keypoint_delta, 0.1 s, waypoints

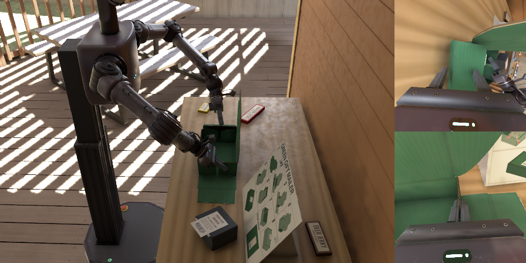R 96 1099 1335, 76 64 -7, -9 0 -100, 2. L 96 1062 1626, 16 68 -71, -6 -72 -70, 60. Base. Camera 1950, -1 56 83, 100 2 0

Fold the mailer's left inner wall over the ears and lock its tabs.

R499506501500498497501498506 L486481430533548540533513557 B500500500
